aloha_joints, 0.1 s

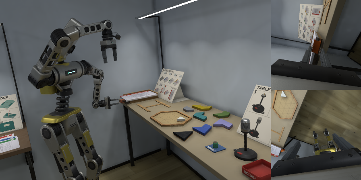R joints 137 1 -106 66 -42 97 -118, 402 38 491, 0 0 -100, 0 -100 0, 110. L joints -41 69 -61 79 -56 -101 93, 60 623 42, 72 69 -5, -4 -3 -100, 29. Torso joints 459. Base. Camera 1145 -1191 599, -43 88 -22, 90 41 -11
[-0.718, 1.208, -1.066, 1.374, -0.986, -1.760, 1.631, 0.26, 2.388, 0.013, -1.843, 1.159, -0.730, 1.701, -2.055, 1.00, 0.459, 0.000, 0.000, 0.000]

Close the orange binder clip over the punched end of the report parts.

[-0.756, 1.153, -1.072, 1.165, -0.978, -1.706, 1.801, 0.17, 2.389, 0.012, -1.844, 1.159, -0.730, 1.702, -2.055, 1.00, 0.459, 0.000, 0.000, 0.000]
